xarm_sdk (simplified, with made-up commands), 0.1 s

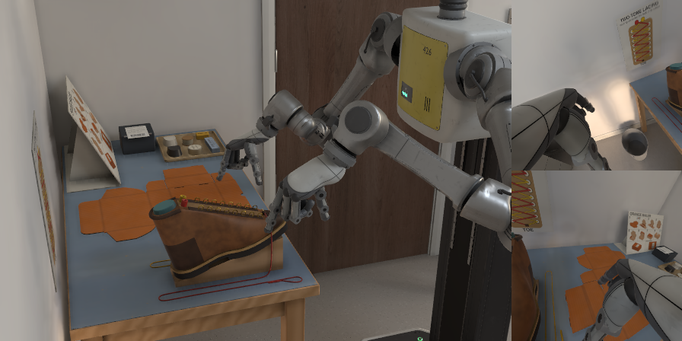R 554 -177 172, 21 32 -92, 75 -66 -6, 71, tips 9 -10 133, 17 107 136, 7 47 80, -10 43 71. L 566 343 316, 4 -18 -98, -98 -19 0, 74, tips 9 10 133, 17 -112 134, 6 -47 80, -10 -43 72. Base. Camera 941 1406 935, -24 -88 -41, -96 27 -2
right.set_servo_cartesian([553.8, -176.9, 171.6, -176.3, -22.3, 47.0])
right.set_gripper_position(583)
right.move_thumb(8.7, -10.2, 133.0)
right.move_index(16.6, 107.5, 135.7)
right.move_middle(6.9, 46.7, 80.4)
right.move_ring(-10.4, 43.0, 71.0)
left.set_servo_cartesian([565.5, 343.2, 316.4, -179.9, -10.4, -79.0])
left.set_gripper_position(603)
left.move_thumb(8.7, 10.2, 133.0)
left.move_index(16.6, -112.2, 134.1)
left.move_middle(6.3, -47.1, 80.1)
left.move_ring(-10.5, -42.9, 71.9)
base.move(0.0, 0.0, 0.0)

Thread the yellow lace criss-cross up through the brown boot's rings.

right.set_servo_cartesian([553.4, -176.8, 171.8, -176.3, -22.4, 47.0])
right.set_gripper_position(585)
right.move_thumb(8.8, -9.9, 133.1)
right.move_index(17.0, 112.2, 134.4)
right.move_middle(6.9, 46.7, 80.3)
right.move_ring(-10.4, 43.0, 70.9)
left.set_servo_cartesian([562.6, 249.8, 284.7, -176.9, -15.8, -83.7])
left.move_thumb(8.8, 9.9, 133.1)
left.move_index(17.0, -112.4, 134.8)
left.move_middle(6.3, -46.8, 80.9)
base.move(0.0, -0.1, 0.0)
